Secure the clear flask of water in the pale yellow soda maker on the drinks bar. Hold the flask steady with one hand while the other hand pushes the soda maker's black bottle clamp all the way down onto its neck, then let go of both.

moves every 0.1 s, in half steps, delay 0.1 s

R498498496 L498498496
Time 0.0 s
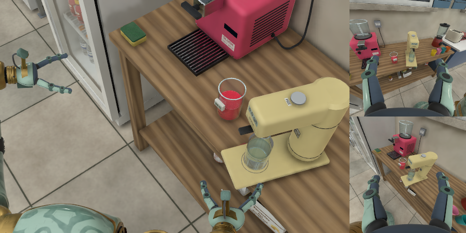C556 R525668327520536591597481487083t500451596i500549597e544703262 L441670392595521524524500403083t500550596i500451597e383721375

R497498499
R497496503498500496500
R495494509499498492500 L497500499
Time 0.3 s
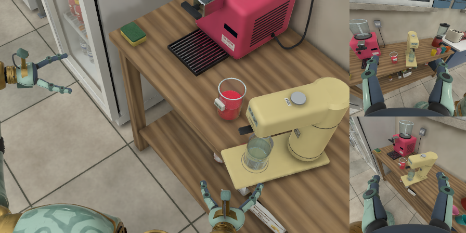C556 R525668327520536591597481487083t500451596i500549597e544702262 L441670392595521524524500403083t500550596i500451597e383721375

R492490517496494486500e517478523
R489488524495492483500e525470537
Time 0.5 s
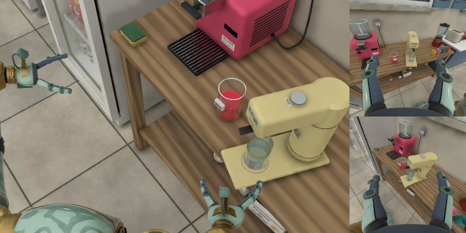C556 R524667328520536591597478487083t500451596i500549597e545701263 L441670392595521524524500403083t500550596i500451597e383721375

R488486533496490480500e527466547
R487486540497488477500e530470555
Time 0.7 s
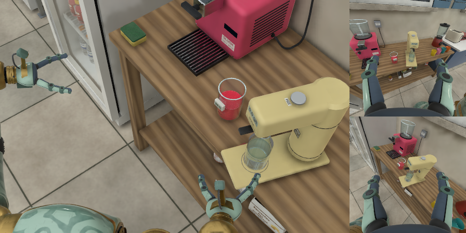C556 R523666331520536591595471491083t500450596i500549597e547698266 L441670392595521524524500403083t500550596i500451597e383721375

R485488546497486477500e530470565 L498498496
R484490548498484481500e531478578
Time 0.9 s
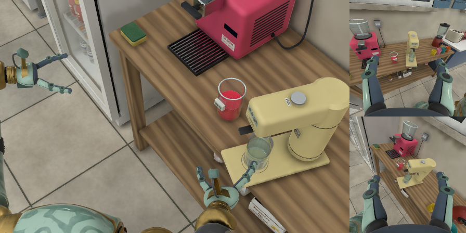C556 R522665335519536591593463495083t500450596i500549597e550694272 L441670392595521524524500403083t500550596i500451597e383721375

R485494552503482486500e531494587
R491498554503480492500e527510593
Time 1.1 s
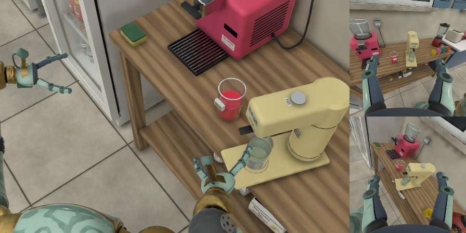C556 R521664341516536592590457501083t500450596i500549597e554692280 L441670392595521524524500403083t500550596i500451597e383721375

R497504554504482498500e522526593
R507510551507486506500e515542591
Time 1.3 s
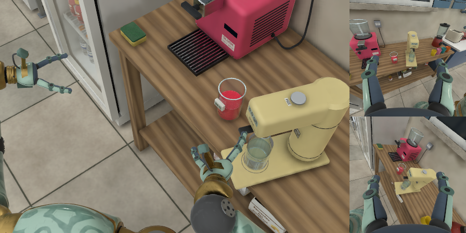C556 R520664347510534593588454507083t500450596i500549597e557692290 L441670392595521524524500403083t500550596i500451597e383721375

R516518548507490512500e508562579 Le501500502
R528528545506494519500e498576566
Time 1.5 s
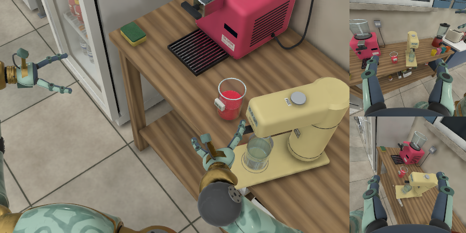C556 R520665353504532595589455511083t500450596i500549597e559697300 L441670392595521524524500403083t500550596i500451597e383721375

R540538537504502524500e492586551
R550548531501508528500e484592535
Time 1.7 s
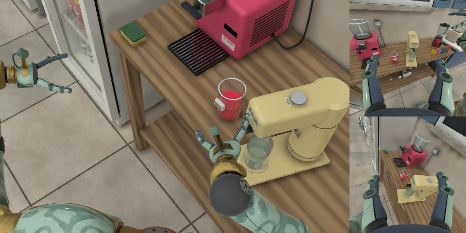C556 R523668359500530595591461513083t500450596i500549597e559705308 L441670392595521524524500403083t500550596i500451597e383721375

R558558523499514529500e477592518
R560564513497520528500e475588502
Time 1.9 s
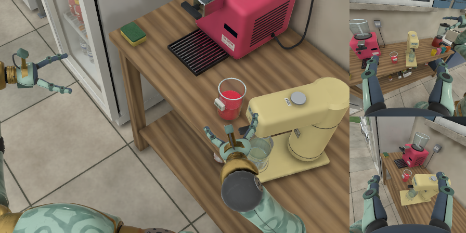C556 R529673362499530595595471510083t500450596i500549597e557715312 L441670392595521524524500403083t500550596i500451597e383721375

R558566503494522527500e472580490
R553564497493522525500e471568482
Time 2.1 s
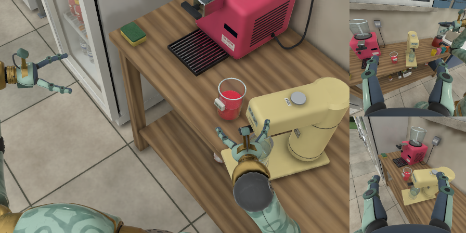C556 R536680364503531595598481503083t500450596i500549597e555725312 L441670392595521524524500403083t500550596i500451597e383721375

R546560491493520520500e472558480
R538552486494518516500e476546480
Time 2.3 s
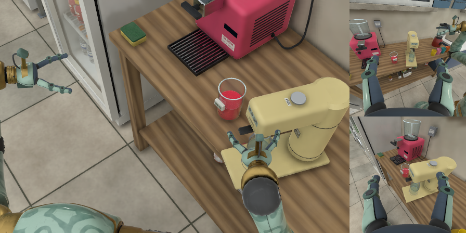C556 R542687364507534594599491496083t500450596i500549597e551733311 L441670392595521524524500403083t500550596i500451597e383721375

R529540487494516511500e482532484
R518526490494510507500e488518488
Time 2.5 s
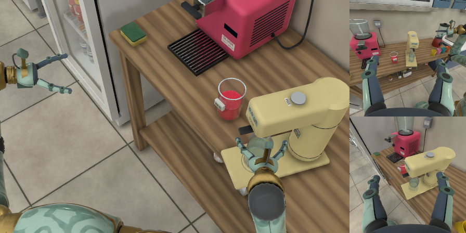C556 R547693363511536592599497489083t500450596i500549597e548738308 L441670392595521524524500403083t500550596i500451597e383721375

R506510493497504503500
R500502496
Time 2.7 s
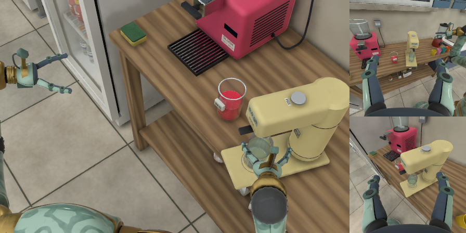C556 R549697362514539591599500485083t500450596i500549597e547741307 L441670392595521524524500403083t500550596i500451597e383721375

hold
hold
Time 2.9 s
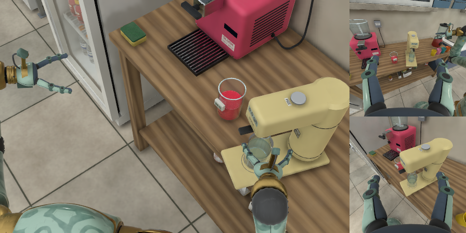C556 R549697362514539591599500484083t500450596i500549597e547741307 L441670392595521524524500403083t500550596i500451597e383721375

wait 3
R496496495
hold
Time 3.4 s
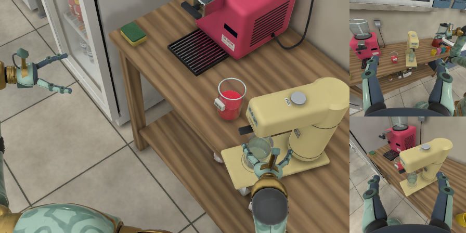C556 R549697362514539591599500484083t500450596i500549597e547741307 L441670392595521524524500403083t500550596i500451597e383721375

R497496497
hold
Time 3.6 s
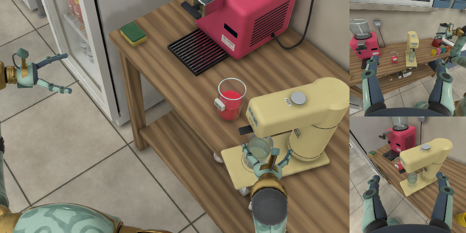C556 R549697362514539591599500484083t500450596i500549597e547741307 L441670392595521524524500403083t500550596i500451597e383721375

hold
hold
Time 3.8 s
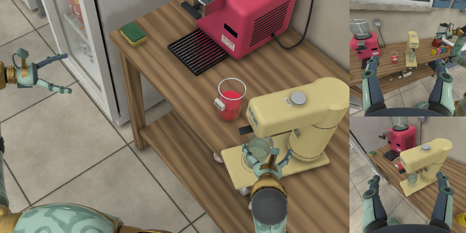C556 R549697362514539591599500484083t500450596i500549597e547741307 L441670392595521524524500403083t500550596i500451597e383721375

R498506496e503506492 L499506498e488504497
R498522496e504518485 L497522499e473514492
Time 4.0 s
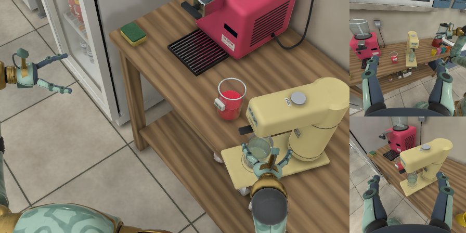C556 R549697362514539591599500484083t500450596i500549597e547741307 L441670392595521524524500403083t500550596i500451597e383721375

R497538499e504532483 L497538497e467528490
R497548499e501544487 L497548497e469536489
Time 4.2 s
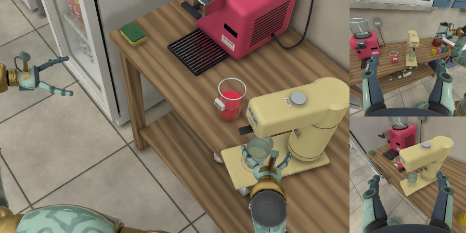C556 R549701362514539591599500484083t500450596i500549597e547743305 L441674392595521524524500403083t500550596i500451597e380722374

R497554499e495550489 L497554499e471542488
R499548498e497546493 L499548498e480540493
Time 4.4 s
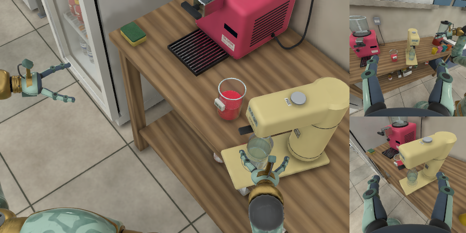C556 R549706362514539591599500484083t500450596i500549597e547748303 L441679392595521524524500403083t500550596i500451597e376726373

R498540496e502540495 L498542496e486536497
R498538496e505536496 L498538496e486534497
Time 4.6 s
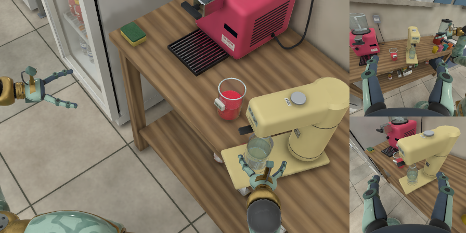C556 R549712362514539591599500484083t500450596i500549597e547753303 L441685392595521524524500403083t500550596i500451597e374731372

R498532496e508530499 L498530496e487526501
R498516496e511516500 L498516496e492514501
